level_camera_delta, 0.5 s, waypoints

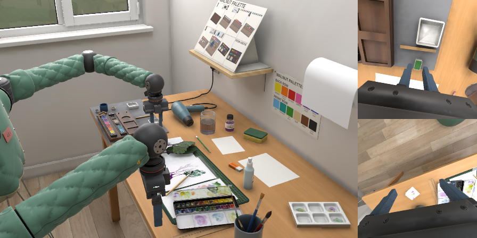R -80 667 847, 0 100 0, -24 0 97, 110. L -120 808 1648, 0 100 0, 96 0 29, 27. Base. Camera 857, -1 43 90, 100 2 0

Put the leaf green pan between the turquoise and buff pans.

R500500500 L501522501 B500500500
